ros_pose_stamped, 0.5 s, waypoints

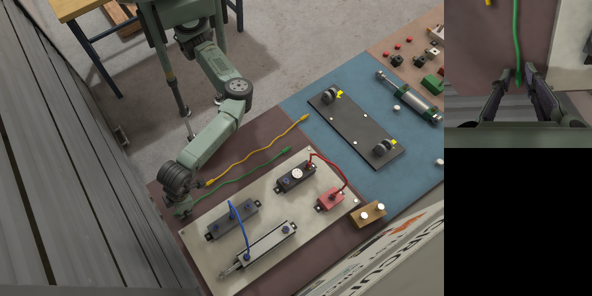R 820 -243 21, 3 -14 -99, 99 17 1, 27. Base. Camera 1121 -121 960, -44 7 -90, 33 94 -9
pose: {position: {x: 0.8204, y: -0.2432, z: 0.0212}, orientation: {x: 0.642, y: 0.763, z: -0.044, w: 0.057}}
gripper: {position: 0.0265}
base: {forward: 0.0000, left: 0.0000, turn_left: 0.000}

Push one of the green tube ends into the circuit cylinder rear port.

pose: {position: {x: 0.8203, y: -0.2432, z: 0.0202}, orientation: {x: 0.642, y: 0.763, z: -0.046, w: 0.057}}
gripper: {position: 0.0000}
base: {forward: 0.0001, left: 0.0000, turn_left: 0.000}
